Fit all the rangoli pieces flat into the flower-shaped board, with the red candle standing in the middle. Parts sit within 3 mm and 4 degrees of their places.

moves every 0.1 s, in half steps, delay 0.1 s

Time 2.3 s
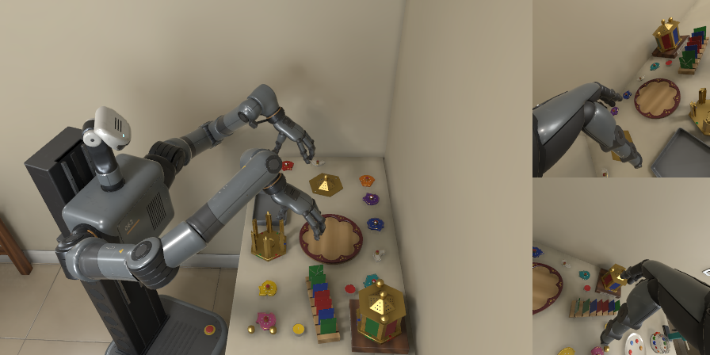C542 R508737465499600500592500460096t517487622i529606624m506607625r482607621e425705411 L506753557499600501408499540096t517513622i529394623m506393625r482393621e430764607

hold
R500496500 L500496500
R500486500e500486500 L500486500e500486500
R500472500e500472500 L500472500e498472500
R498460500e500460500 L498460500e500460500
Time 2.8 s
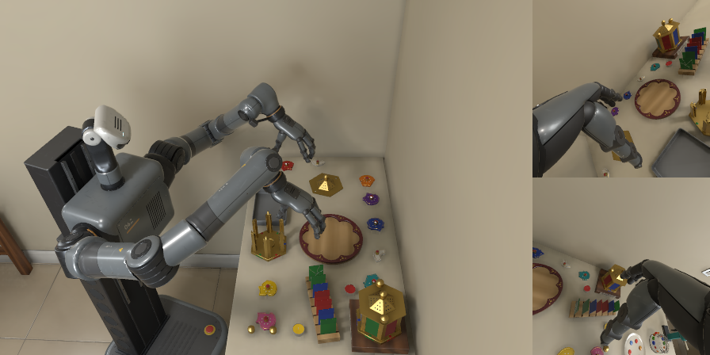C542 R508733466499600500592500460096t517487622i529606624m506607625r482607621e425702411 L506750557499600501408499540096t517513622i529394623m506393625r482393621e430761607

R498450500e500456502 L498450500e504454501
R500450498e500456502 L500450500e504454501
R500454500e500456502 L500454500e502456500
R500458500e500458500 L500458500e502460500
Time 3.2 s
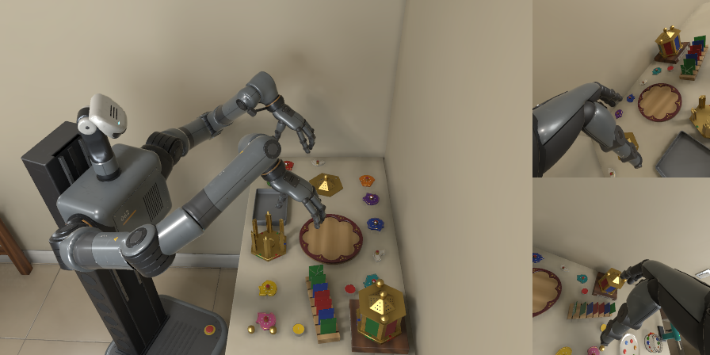C542 R508723465499600500592500460096t517487622i529606624m506607625r482607621e425692412 L506739557500600501408499540096t517513622i529394623m506393625r482393621e430751607

R500462500e500460498 L500460500e500462500
R498458500e500460498 L500458500e500460500
R498458500e500458500 L498458500e500458500
R500460500e500458500 L498460500e498460500
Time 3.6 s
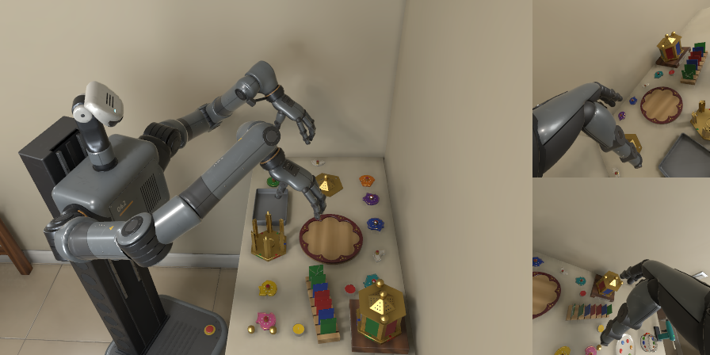C542 R508714465499600500592500460096t517487622i529606624m506607625r482607621e425683411 L506730557500600501408499540096t517513622i529394623m506393625r482393621e430742607

R500458500e500458500 L500458500e500458500
R500460500e500460500 L500460500e500458500
R500460500e500460500 L500460500e500460500
R500462500e500460498 L500462500e498462500
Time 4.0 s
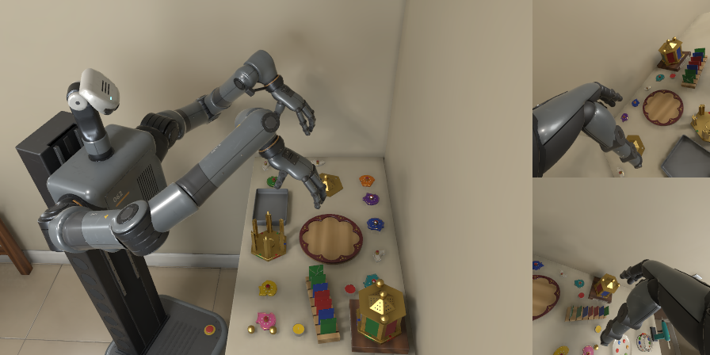C542 R508704465499600500592500460096t517487622i529606624m506607625r482607621e425674411 L506720557500600501408499540096t517513622i529394623m506393625r482393621e430733607

R498470500e501462496 L500472500e494466499
R498486500 L498486498e494480501
hold
R502500498
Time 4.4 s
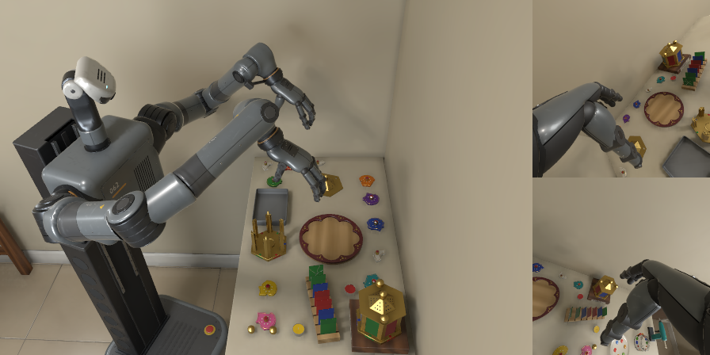C542 R508701465500600500592500460096t517487622i529606624m506607625r482607621e425669411 L505718556499600501408499540096t517513622i529394623m506393625r482393621e429729607

L502498500
hold
hold
B505500504
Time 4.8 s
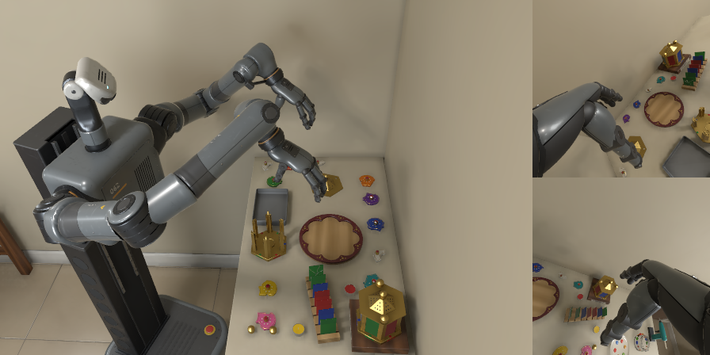C542 R508701465499600500592500460096t517487622i529606623m506607625r482607621e425669411 L506717557499600501409499540096t517513622i529394623m506393625r482393621e430729607

B517500514
B532501528
R512506500 L510504500 B545502540
B553502545
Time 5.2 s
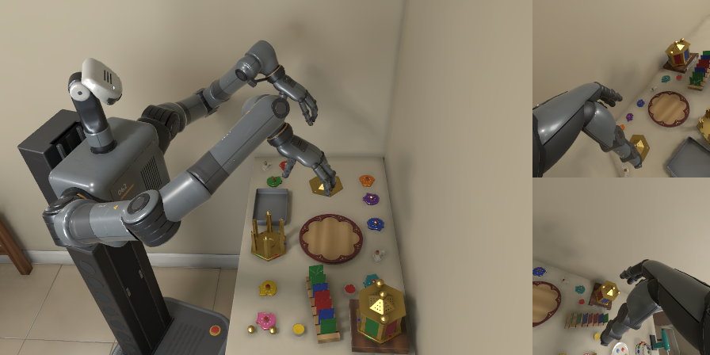C542 R524701473500600500595500469096t517487622i529606624m506607625r482607621e442669411 L513717564500600501405500532096t517513622i529394623m506393625r482393621e433729607

B554502544
B549502540
B538501532
B523501519
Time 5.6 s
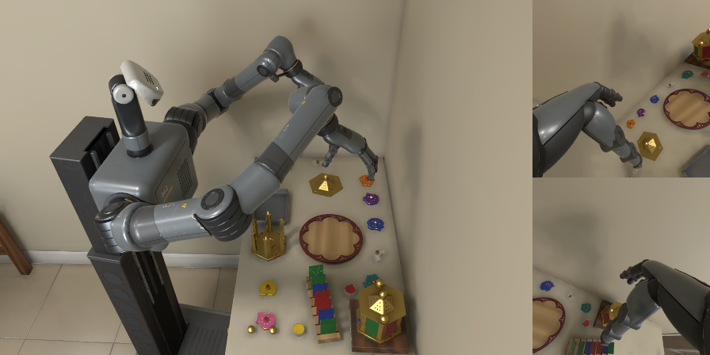C542 R544702484499600500598501479096t517487622i529606623m506607625r482607621e472669414 L524718572499600500402499522096t517513622i529394623m506393625r482393621e439729607

R490494498 L492496499
R488494496
hold
hold
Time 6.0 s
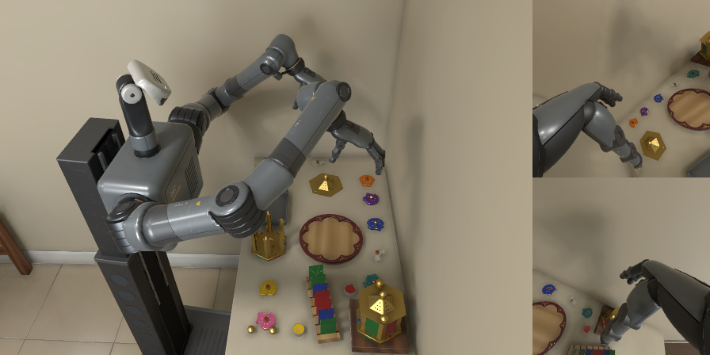C542 R544701484500600500598500480096t517487622i529606623m506607625r482607621e475669414 L524717573500600501402500521096t517513622i529394623m506393625r482393621e440729607

hold
hold
hold
hold
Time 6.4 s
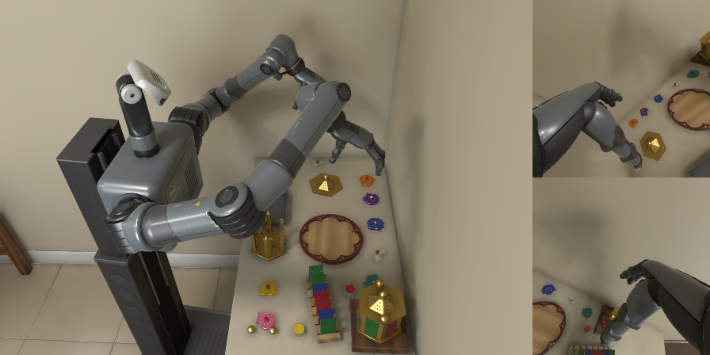C542 R545701484499600500598501480096t517487622i529606623m506607625r482607621e475669414 L525718573499600500402499521096t517513622i529394623m506393625r482393621e440729607

hold
hold
hold
R501504506504500501500
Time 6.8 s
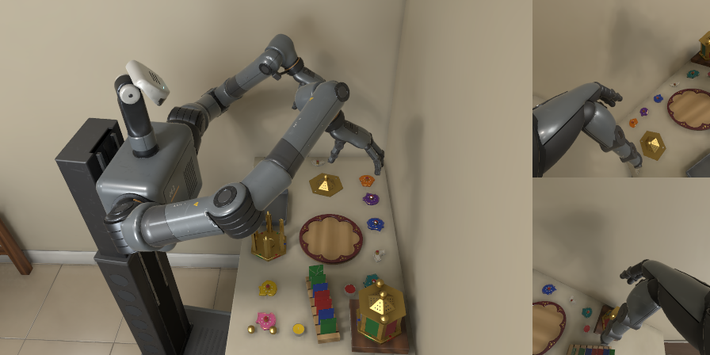C542 R545701484500600500598500480096t517487622i529606623m506607625r482607621e475669414 L524717573499600500402499521096t517513622i529394623m506393625r482393621e440729607

R496510515512500502500
R492516527524500504500
R488520537533500507500e503520482
R482522548545500511500e503522480
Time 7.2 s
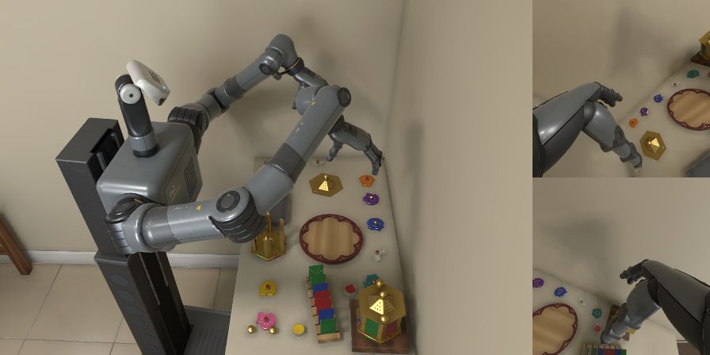C542 R543705492496598520598508481096t517487622i529606623m506607625r482607621e476673412 L524717573499600500402499521096t517513622i529394623m506393625r482393621e440728607

R477520559556504515500e504536474
R471514568566508518500e505548470
R465502569575512526500e503552468
R461486567584516535500e500558464
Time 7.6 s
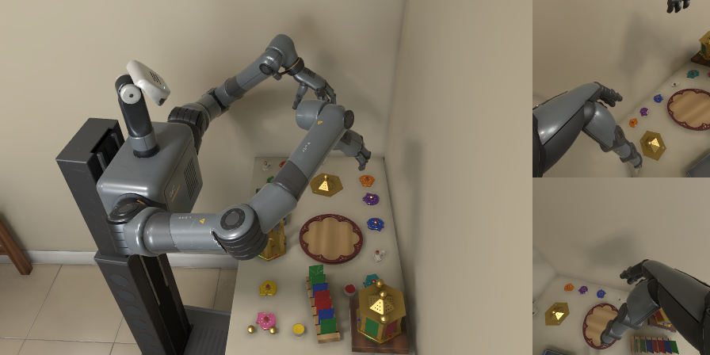C542 R537707506486579559594529483096t517487622i529606623m506607625r482607621e476682406 L524717573499600500402499521096t517513622i529394623m506393625r482393621e440729607

R460468561592520545500e498566463
R465446545599526554500e491570456
R476430523603530565500e485576453
R490418498610534576500e479578454
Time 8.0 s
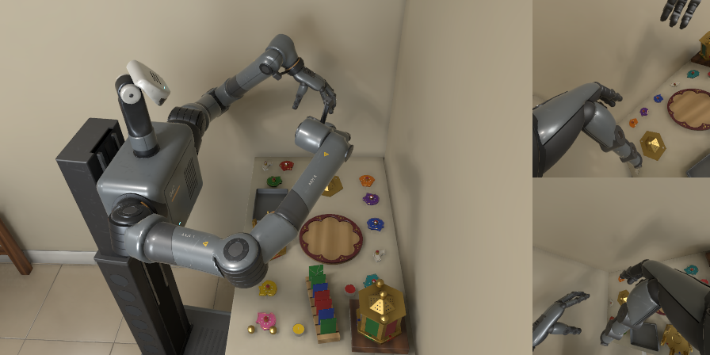C542 R530691518486502599567573508096t517487622i529606623m506607625r482607621e475696398 L524717573499600500402499521096t517513622i529394623m506393625r482393621e440728607

R507416467610536586500e473582455
R527422433611536594500e466582456
R548440402614536601500e458586457
R562468374615534605500e452584460
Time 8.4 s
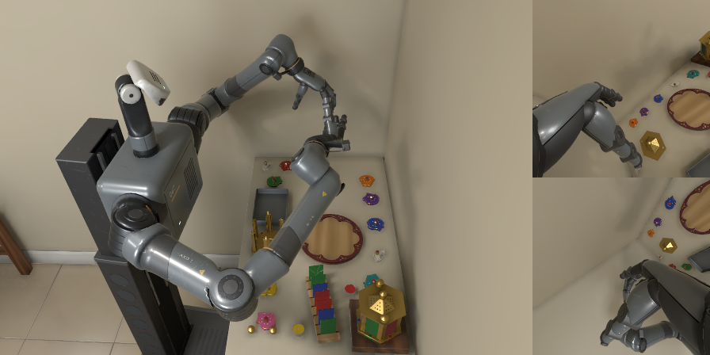C542 R539674501537435567519576563096t517487622i529606623m506607625r482607621e468712388 L524717573499600500402499521096t517513622i529394623m506393625r482393621e440729607

R567502355615534607500
R567540343615534607500
R558576339613536605500
R543612343609536604500e432562471
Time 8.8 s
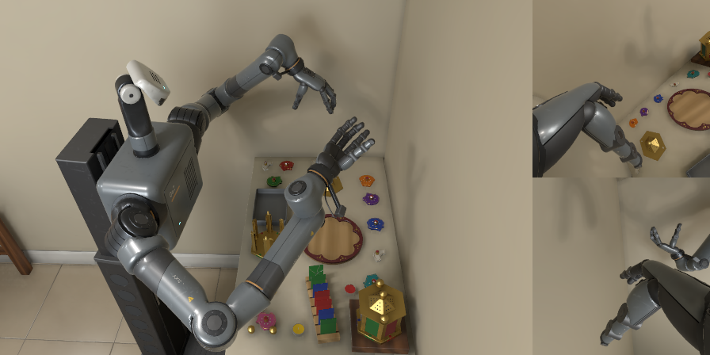C542 R554686465593463499504509600096t517487622i529606623m506607625r482607621e455729381 L524717573499600500402499521096t517513622i529394623m506393625r482393621e440729607

R523638354606538600500e429552473
R500654368601542593500e430550479
R476668385595546590500e428546483
R453674400590550585500e427540487
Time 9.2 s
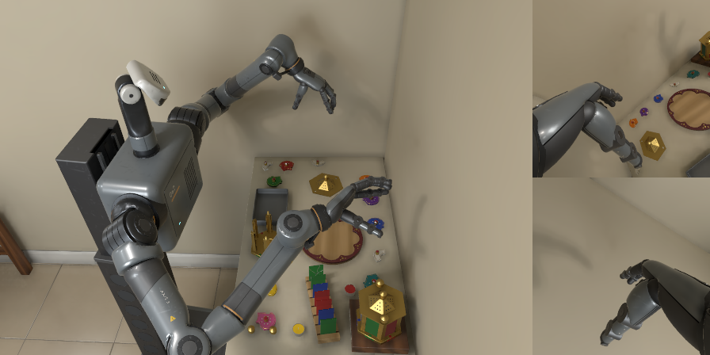C542 R554718440590533472540460582096t517487622i529606623m506607625r482607621e440739376 L524717573499600500402499521096t517513622i529394623m506393625r482393621e440729607

R433670413583552580500e427536489
R418656428571552574500e431528489
R409638445560550568500e436520492
R407616461549546560500e444514495
